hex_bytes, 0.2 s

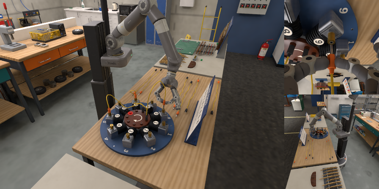R 140 651 873, -24 83 -50, 88 -3 -47, 9, tips 0 -17 157, 30 94 176, 0 15 161, -30 95 176. Base. Camera 1644, 0 56 83, 100 0 0

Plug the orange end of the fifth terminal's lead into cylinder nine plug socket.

813803814800800800FFF800800800800800800800800800800800800800800800
